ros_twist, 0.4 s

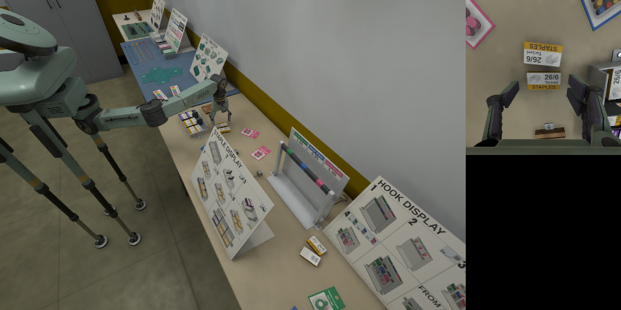R 852 91 38, 0 0 -100, -98 -20 0, 87. Base. Camera 799 -942 847, 8 68 -73, 99 -13 -2

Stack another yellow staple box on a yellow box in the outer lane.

twist: {linear: {x: 0.000, y: 0.001, z: -0.031}, angular: {x: 0.00, y: 0.00, z: 0.00}}
gripper: {position: 0.087}
cmd_vel: {linear: {x: 0.000, y: 0.000}, angular: {z: 0.000}}
